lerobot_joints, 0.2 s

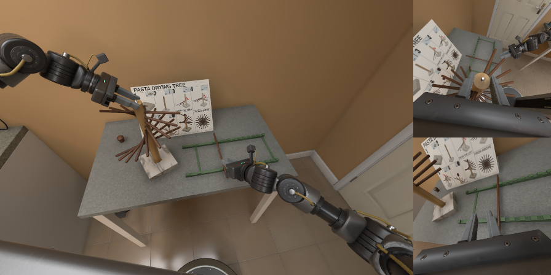R joints 32 27 -62 106 -15 -43 -112, 544 -19 137, 62 55 -55, 53 -82 -23, 21. L joints 82 63 -67 94 -64 27 -119, 575 324 391, 27 -71 -65, -93 -35 0, 35. Torso joints 912. Base. Head 8 48. Camera 129 11 746, 66 9 -74, 14 -99 0
{"right_j1.pos": 32.2, "right_j2.pos": 27.1, "right_j3.pos": -62.1, "right_j4.pos": 106.4, "right_j5.pos": -15.3, "right_j6.pos": -43.1, "right_j7.pos": -111.8, "right_grip.pos": 19, "left_j1.pos": 81.8, "left_j2.pos": 63.2, "left_j3.pos": -66.8, "left_j4.pos": 94.2, "left_j5.pos": -64.4, "left_j6.pos": 26.6, "left_j7.pos": -119.2, "left_grip.pos": 32, "t1.pos": 912.3, "forward.pos": 0.0, "left.pos": 0.0, "turn_left.pos": 0.0, "pan.pos": 7.9, "tilt.pos": 48.1}

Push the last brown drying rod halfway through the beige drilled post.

{"right_j1.pos": 26.5, "right_j2.pos": 26.7, "right_j3.pos": -62.9, "right_j4.pos": 104.2, "right_j5.pos": -3.5, "right_j6.pos": -44.8, "right_j7.pos": -116.1, "right_grip.pos": 19, "left_j1.pos": 81.7, "left_j2.pos": 63.3, "left_j3.pos": -66.7, "left_j4.pos": 94.3, "left_j5.pos": -64.3, "left_j6.pos": 26.6, "left_j7.pos": -119.1, "left_grip.pos": 0, "t1.pos": 912.4, "forward.pos": -0.2, "left.pos": 0.0, "turn_left.pos": 0.0, "pan.pos": 7.9, "tilt.pos": 48.1}
